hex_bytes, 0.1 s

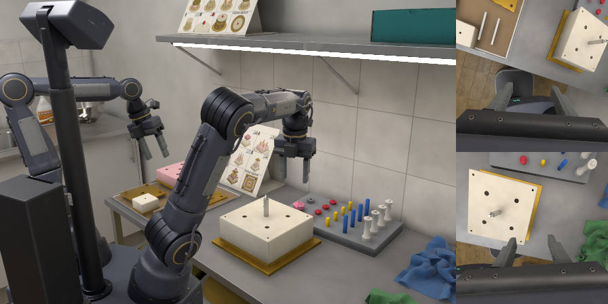R 180 471 1110, 2 100 3, 87 0 -49, 56. L -245 438 1251, 30 95 -3, 81 -27 -52, 68. Base. Camera 749, -1 33 94, 100 3 0

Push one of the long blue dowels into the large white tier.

8C38938AA80983B803BA485178B8077238468106A5800800800
